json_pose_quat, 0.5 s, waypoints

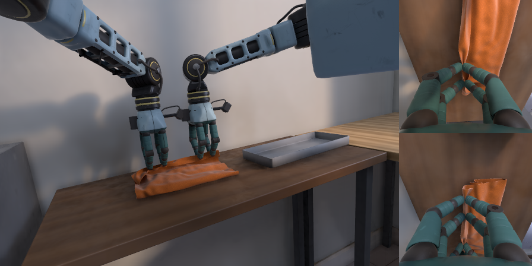R 497 20 52, -3 0 -100, -99 16 3, 0, tips 19 -9 131, 19 6 132, -19 7 132, -19 -8 132. L 520 153 51, -3 1 -100, -99 16 3, 0, tips 19 1 131, 19 -13 131, -19 -9 131, -19 5 132. Base. Camera -17 326 216, 85 -49 -18, -51 -85 -11
{"right": {"position": [0.497, 0.020, 0.052], "rotation": [0.012, 0.649, -0.761, -0.012], "gripper": 0.000, "thumb": [0.019, -0.009, 0.131], "index": [0.019, 0.006, 0.132], "middle": [-0.019, 0.007, 0.132], "ring": [-0.019, -0.008, 0.132]}, "left": {"position": [0.520, 0.153, 0.051], "rotation": [0.010, 0.649, -0.761, -0.013], "gripper": 0.000, "thumb": [0.019, 0.001, 0.131], "index": [0.019, -0.013, 0.131], "middle": [-0.019, -0.009, 0.131], "ring": [-0.019, 0.005, 0.132]}, "base": [0.000, 0.000, 0.000]}

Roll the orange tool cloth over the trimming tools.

{"right": {"position": [0.413, 0.033, 0.111], "rotation": [0.006, 0.649, -0.761, -0.003], "thumb": [0.019, 0.006, 0.124], "index": [0.019, -0.016, 0.119], "middle": [-0.019, -0.015, 0.120], "ring": [-0.019, 0.014, 0.120]}, "left": {"position": [0.436, 0.166, 0.110], "rotation": [0.021, 0.649, -0.760, -0.025], "thumb": [0.019, -0.012, 0.124], "index": [0.019, 0.009, 0.121], "middle": [-0.019, 0.012, 0.121], "ring": [-0.019, -0.016, 0.120]}}
